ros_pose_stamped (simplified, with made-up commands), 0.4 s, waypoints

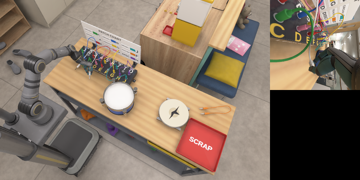R 484 -82 84, -45 -28 -85, 53 -85 0, 2, tips 12 28 104, 14 48 106, 6 38 53. Base. Camera 13 -741 1259, 39 22 -89, 49 -87 0
pose: {position: {x: 0.4844, y: -0.0821, z: 0.0839}, orientation: {x: 0.924, y: 0.263, z: -0.267, w: 0.074}}
gripper: {position: 0.0020}
thumb: {thumb_x: 0.0120, thumb_y: 0.0283, thumb_z: 0.1039}
index: {index_x: 0.0136, index_y: 0.0481, index_z: 0.1059}
middle: {middle_x: 0.0056, middle_y: 0.0378, middle_z: 0.0527}
base: {forward: 0.0000, left: 0.0000, turn_left: 0.000}

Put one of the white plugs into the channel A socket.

pose: {position: {x: 0.5101, y: -0.0125, z: 0.2174}, orientation: {x: 0.822, y: 0.424, z: -0.326, w: 0.194}}
gripper: {position: 0.0000}
thumb: {thumb_x: 0.0157, thumb_y: 0.0540, thumb_z: 0.0924}
index: {index_x: 0.0185, index_y: 0.0214, index_z: 0.0917}
middle: {middle_x: 0.0056, middle_y: 0.0378, middle_z: 0.0526}
base: {forward: 0.0000, left: 0.0001, turn_left: 0.000}
